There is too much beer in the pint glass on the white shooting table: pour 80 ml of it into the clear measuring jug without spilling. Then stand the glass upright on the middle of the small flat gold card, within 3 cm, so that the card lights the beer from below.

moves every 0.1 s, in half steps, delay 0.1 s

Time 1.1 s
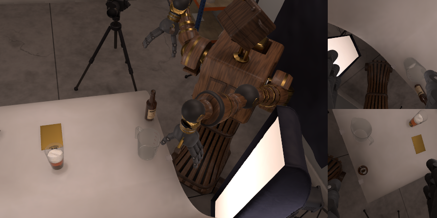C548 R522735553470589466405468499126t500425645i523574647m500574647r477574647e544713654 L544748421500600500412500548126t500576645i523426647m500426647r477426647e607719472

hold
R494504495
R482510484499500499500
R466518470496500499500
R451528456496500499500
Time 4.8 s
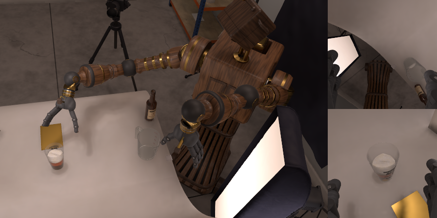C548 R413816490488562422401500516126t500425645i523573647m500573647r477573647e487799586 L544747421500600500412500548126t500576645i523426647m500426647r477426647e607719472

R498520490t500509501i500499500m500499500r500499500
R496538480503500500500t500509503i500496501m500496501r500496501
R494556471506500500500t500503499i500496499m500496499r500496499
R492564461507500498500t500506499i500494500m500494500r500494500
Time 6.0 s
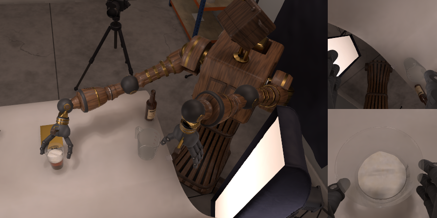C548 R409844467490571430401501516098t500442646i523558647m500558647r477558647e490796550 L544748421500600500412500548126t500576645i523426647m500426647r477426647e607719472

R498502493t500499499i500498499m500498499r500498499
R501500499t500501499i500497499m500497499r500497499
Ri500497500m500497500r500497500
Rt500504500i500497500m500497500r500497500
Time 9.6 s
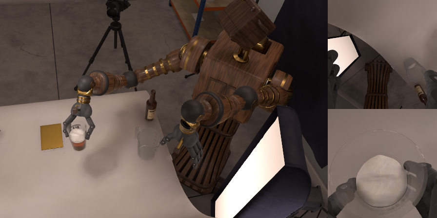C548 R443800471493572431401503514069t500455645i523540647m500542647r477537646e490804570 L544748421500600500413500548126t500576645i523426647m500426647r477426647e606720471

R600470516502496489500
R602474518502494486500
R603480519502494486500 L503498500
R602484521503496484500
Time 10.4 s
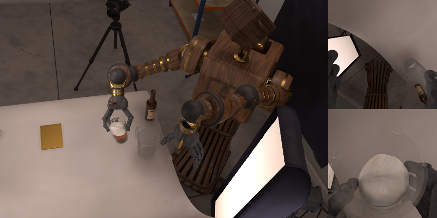C548 R487794480512575435403524510069t500455645i523540647m500542647r477537646e490806582 L544748421500600500412500548126t500576645i523426647m500426647r477426647e607719472

R598500531506496478500
R598504531504496477500
R596508534506496476500
R594510538508496473500
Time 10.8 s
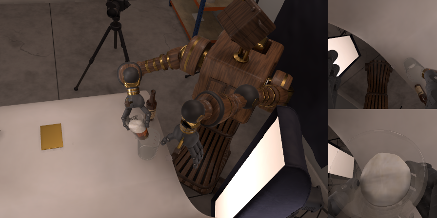C548 R509796487525574438408539509069t500455645i523540647m500542646r477537646e490805590 L544748421500600500412500548126t500576645i523426647m500426647r477426647e607719472

R592514541508498470500
R588520543508498470500
R576526543507498471500
R564530543508500473500
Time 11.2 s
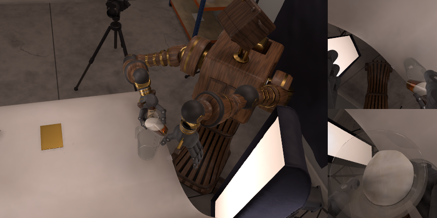C548 R530802497543571444419558511069t500455645i523540647m500542646r477537646e489796605 L544748421500600500413500549126t500576645i523426647m500426647r477426647e607719472

R545532534507500477500
R530536521503500481500 L500498500
R516544509502502486500 L501502496
R510546504502502491500
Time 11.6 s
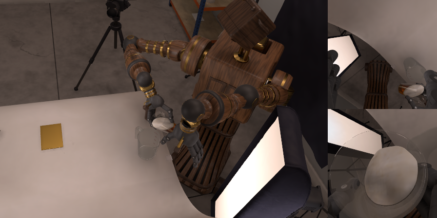C548 R536810502550567446426566514069t500455645i523540647m500542646r477537646e488780617 L544748421500600500412500548126t500576645i523426647m500426647r477426647e607719472

R504536501502500494500 L501498501
R501524501
R499512501
hold
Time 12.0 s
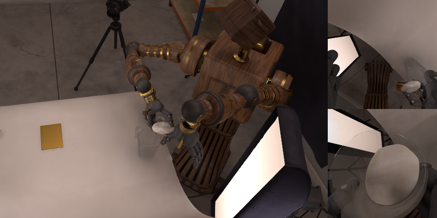C548 R537816502552566446428568514069t500455645i523540647m500542646r477537646e492791616 L544748421500600500412500548126t500576645i523426647m500426647r477426647e607718472

hold
hold
hold
hold
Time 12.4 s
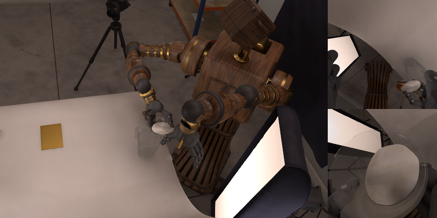C548 R537816502552567446428568514069t500455645i523540647m500542646r477537646e492791616 L544748421500600500412500548126t500576645i523426647m500426647r477426647e607718472

R501494501
hold
R501496501
R501496501
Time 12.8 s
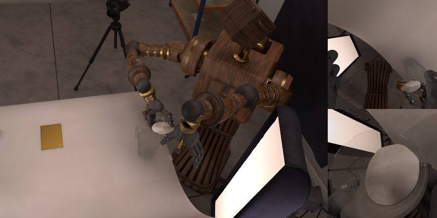C548 R537816502552567447428568515069t500455645i523540647m500542646r477537646e491790617 L544748421500600500412500548126t500576645i523426647m500426647r477426647e607718472

hold
hold
hold
hold
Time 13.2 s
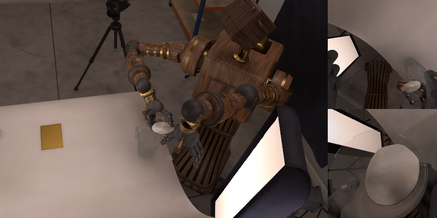C548 R537816502552567446428568514069t500455645i523540647m500542646r477537646e491789617 L544748421500600500412500548126t500576645i523426647m500426647r477426647e607718472

hold
hold
hold
R500496500500500497500
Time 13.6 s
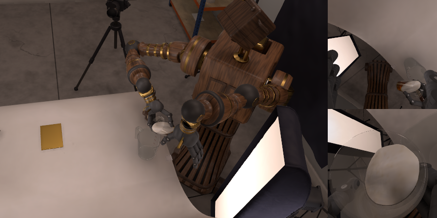C548 R537816502552567446428568514069t500455645i523540647m500542646r477537646e491789617 L544748421500600500412500548126t500576645i523426647m500426647r477426647e607718472

R500496500501500493500
R500496500503500487500
R500496500504500480500
R500496500506500476500
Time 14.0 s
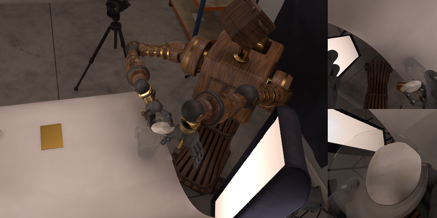C548 R537816502558563448435574516069t500455645i523540647m500542646r477537646e492791616 L544748421500600500412500548126t500576645i523426647m500426647r477426647e607718472

R499496501508500475500
R499492501507500477500
R497492500507500477500
R496494499507500477500
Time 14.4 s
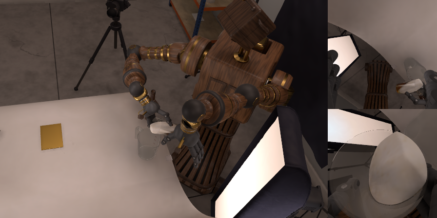C548 R537815502568554451449583520069t500455645i523540647m500542646r477537646e494798615 L544747421500600500412500548126t500576645i523426647m500426647r477426647e607720471

R496496499505500483500
R499496501502500491500t500527495r500485498
R501494501501500496500
R501496501500500497500
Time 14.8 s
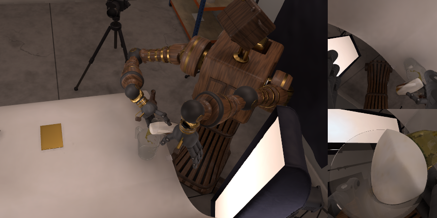C548 R536814502573549452456587523069t500455645i523541647m500542646r477537647e495801614 L544748421500600500413500548126t500576645i523426647m500426647r477426647e606720471

R500498500501500496500
hold
R500496500501500496500
R500494500
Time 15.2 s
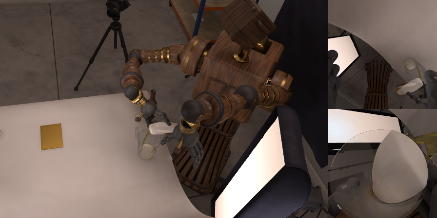C548 R536815502574548453458588523069t500456645i523541647m500543646r477537647e496802614 L544748421500600500412500548126t500576645i523426647m500426647r477426647e607719472

R500494500501500496500
R500496500501500496500
R500498500501500496500
R499496501501500496500
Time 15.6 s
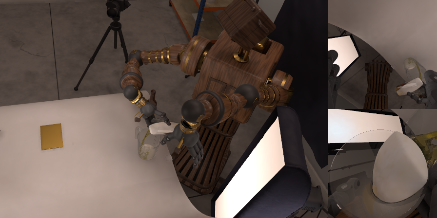C548 R536814501575546453461589524069t500456645i523541647m500543646r477537647e496804613 L544748421500600500412500548126t500576645i523426647m500426647r477426647e607718472

R499496501501500496500
hold
R504500501496500510500
R506502502491500522500
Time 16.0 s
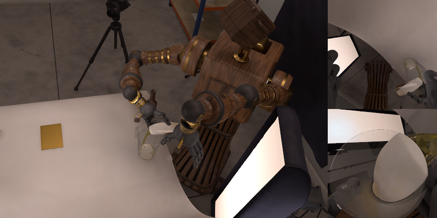C548 R536815502573549452457587523069t500455645i523541647m500542646r477537647e496803613 L544748421500600500412500548126t500576645i523426647m500426647r477426647e607718472

R507502504490500526500
R506500502492500527500
R506500502493500526500
R504500501493500526500
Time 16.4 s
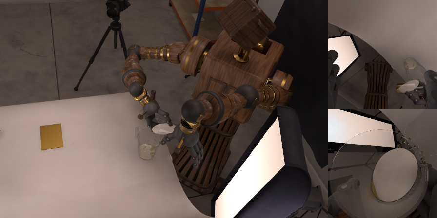C548 R537815502563559449441579518069t500455645i523541647m500542646r477537647e493794616 L544748421500600500412500548126t500576645i523426647m500426647r477426647e607718472

R503498500492500527500
R503496503492500525500
R502496504495500514500
L503498500
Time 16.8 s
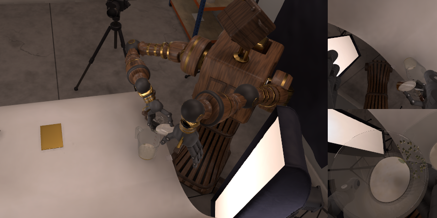C548 R537816503552566446428568514069t500455645i523541647m500542646r477537647e491787617 L544747421500600500413500548126t500576645i523426647m500426647r477426647e607718472

R501498496 L501500499
hold
hold
L501498501
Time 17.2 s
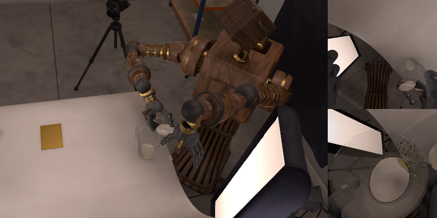C548 R537816502552566446428568514069t500455645i523541647m500542646r477537647e491790617 L544748421500600500412500548126t500576645i523426647m500426647r477426647e607718472

hold
hold
hold
L500498503
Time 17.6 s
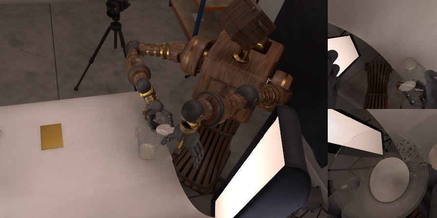C548 R537816502552566446428568514069t500455645i523541647m500542646r477537647e491789617 L544748421500600500412500548126t500576645i523426647m500426647r477426647e607719472

hold
hold
hold
hold
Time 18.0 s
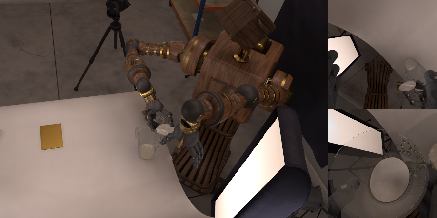C548 R537816502552566446428568514069t500455645i523541647m500542646r477537647e491788617 L544748421500600500412500548126t500576645i523426647m500426647r477426647e607718472

hold
hold
R500486503500500500500
R497472503499500501500
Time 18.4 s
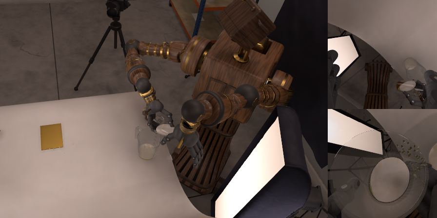C548 R537814502552566446428568514069t500455645i523541647m500542646r477537647e490785617 L544748421500600500412500548126t500576645i523426647m500426647r477426647e607718472

R482456500499496504500
R464444492498492506500
R441442485496490507500
R424446481496488510500
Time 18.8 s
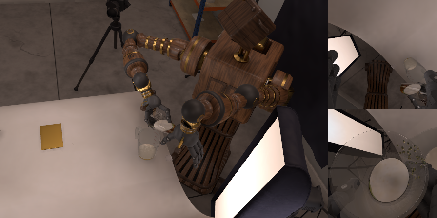C548 R529804501551568448424565510069t500455645i523541647m500542646r477537647e486774616 L544748421500600500412500548126t500576645i523426647m500426647r477426647e607718472

R411452477494486513500
R405458475494486513500
R404464476494488513500
R402470478492488515500
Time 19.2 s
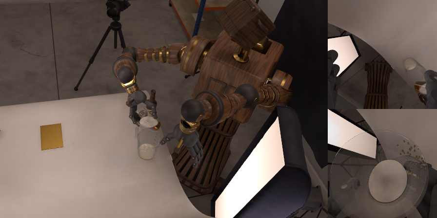C548 R508795496550571450418557499069t500455645i523541647m500542646r477537647e487794601 L544748421500600500412500548126t500576645i523426647m500426647r477426647e607718472

R398478482493488517500
R395482482493490517500
R394488484491492516500
R394492487491494516500
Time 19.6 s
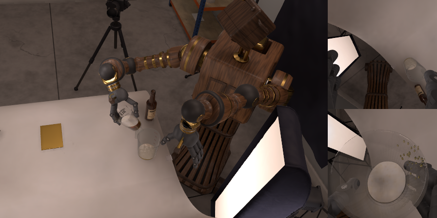C548 R485792492545573449412546489069t500455645i523541647m500542646r477537647e486798586 L544748421500600500412500548126t500576645i523426647m500426647r477426647e607718472

R394496490491496516500
R393500494491496516500
R395506498491498516500
R395512501490502518500
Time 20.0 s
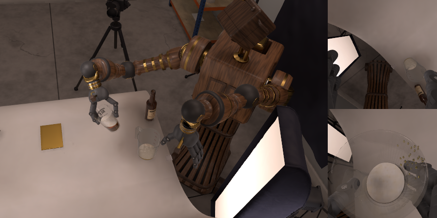C548 R462792490539574445408535482069t500455645i523541647m500542646r477537647e485796577 L544748421500600500412500548126t500576645i523426647m500426647r477426647e607718472

R395518504490504518500
R397522508493506517500
R400528510493508517500
R400532513491510519500
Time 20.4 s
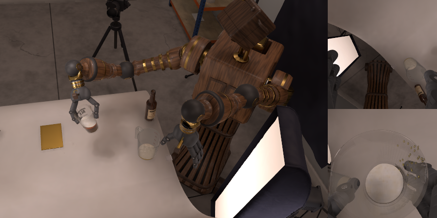C548 R439797491528574439404522483069t500455645i523541647m500542646r477537647e484792574 L544748421500600500412500548126t500576645i523426647m500426647r477426647e607718472

R402538520493514517500
R407544524493516517500
R411550528494518516500
R416556532495520514500
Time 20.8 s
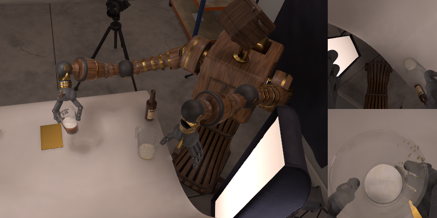C548 R418808495512573432401510493069t500455645i523541647m500542646r477537647e483790574 L544748421500600500412500548126t500576645i523426647m500426647r477426647e607718472

R423560536497522513500 L503498503
R427564540497524513500
R433572542499524510500
R439578545499522507500 L500500500
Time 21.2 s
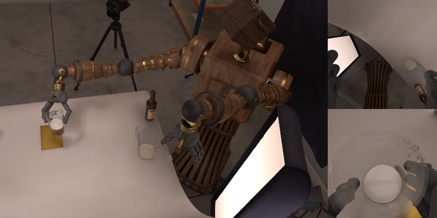C548 R401822503495571430400502509069t500455645i523541647m500542646r477537647e483791576 L544748421500600500412500548126t500576645i523426647m500426647r477426647e606720471

R452576543499520504500
R464568538501518501500
R479554527501512501500
R488540516501506501500
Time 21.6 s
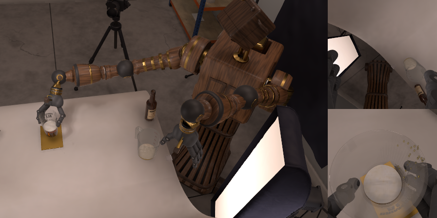C548 R393837510486570430402501521069t500455645i523541647m500542646r477537647e483792575 L544748421500600500413500548126t500576645i523426647m500426647r477426647e607719472

R495530509501504501500 L504498498
R497518503
R500508503
hold
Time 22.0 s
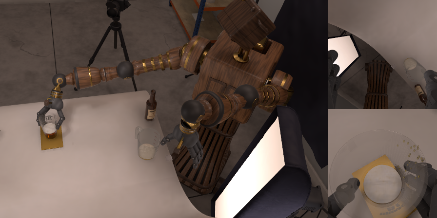C548 R391843511484571431403500522069t500455645i523541647m500542646r477537647e483791573 L544748421500600500412500548126t500576645i523426647m500426647r477426647e607719472

hold
hold
R500500500t500521497i500488499m500489499r500489498
Rt500507500i500496500m500496500r500496500
